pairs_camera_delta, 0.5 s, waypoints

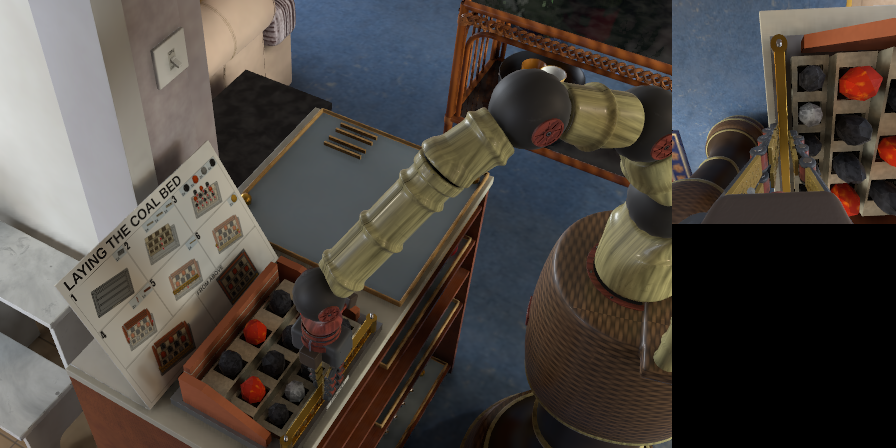R -20 281 1519, 2 63 78, -86 -39 33, 15. Base. Camera 1369, 1 -68 -73

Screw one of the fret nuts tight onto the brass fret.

position x=+0 y=-33 z=-21 rotation rx=-0.3 ry=-1.0 rz=-0.5 grip=+2 | base forward=+0 left=+0 turn_left=+0.0
